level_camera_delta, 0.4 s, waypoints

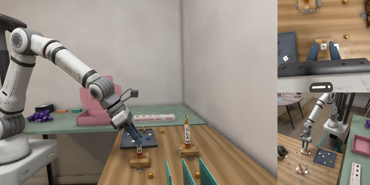R -14 235 574, 53 85 -1, -2 1 -100, 28. Camera 329, -1 11 99, 100 6 0

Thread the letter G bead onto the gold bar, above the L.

R474489512499495500500
